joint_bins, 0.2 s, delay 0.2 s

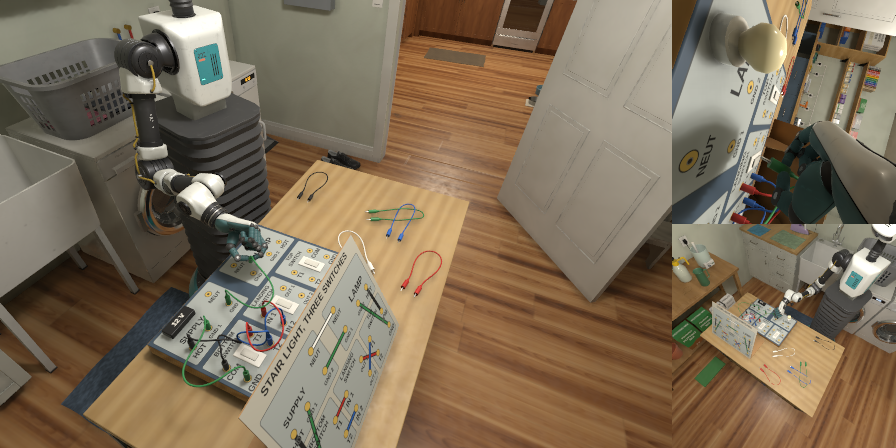R joints 4 15 107 23 -43 -79, 560 -310 111, 76 -45 -47, 51 86 1, 0, tips 18 36 105, 19 57 108, 6 45 63, -10 43 56, -22 41 51. Torso joints 445. Base. Camera 1116 -679 830, -45 58 -67, 77 63 3

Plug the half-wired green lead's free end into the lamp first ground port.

128 128 127 128 129 127 1 128 128 128 128 128 128 128 128 128 128 128 128 128 128 128 128 128 128 128
